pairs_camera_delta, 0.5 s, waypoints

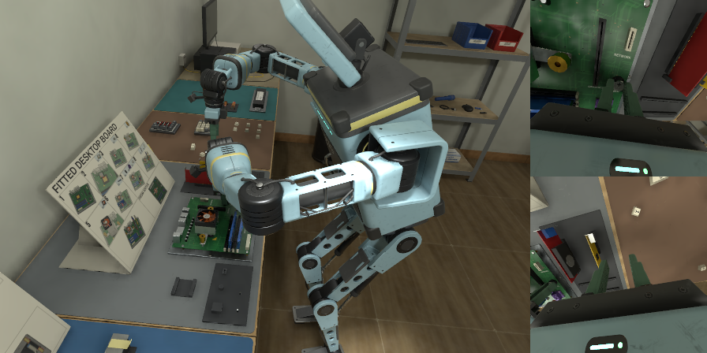R -188 -154 1309, -7 82 57, 7 -57 82, 36. L -130 71 1151, -3 70 71, 7 -71 70, 18. Base. Camera 764, 7 -82 -57

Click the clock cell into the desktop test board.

R: position x=+0 y=+0 z=+0 | L: position x=+0 y=+2 z=+1 rotation rx=+0.1 ry=-0.1 rz=+0.2 grip=-17 | base forward=+0 left=+0 turn_left=+0.0
